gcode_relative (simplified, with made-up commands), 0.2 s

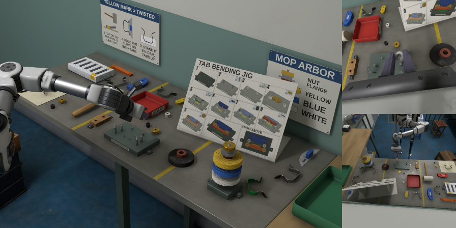R 798 121 952, 70 31 -64, 41 -91 0, 20. Base. Camera 113 -1139 1816, 46 72 -52, 85 -53 2

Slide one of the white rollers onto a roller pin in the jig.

G91 G1 X-0.2 Y6.2 Z-40.0 A0.0 B0.0 C0.3 S0.0
